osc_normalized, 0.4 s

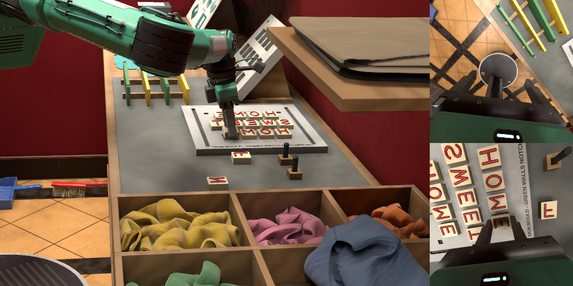R 475 -452 52, 17 -9 -98, -48 -88 0, 41. L 359 83 284, 0 0 -100, 17 -99 0, 110. Base. Camera -551 -1678 636, 58 73 -37, 79 -61 4

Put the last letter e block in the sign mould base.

[0.001, -0.002, -0.045, 0.000, 0.000, 0.000, 0.43, 0.000, 0.000, 0.000, 0.000, 0.000, 0.000, -1.00, 0.000, 0.000, 0.000]
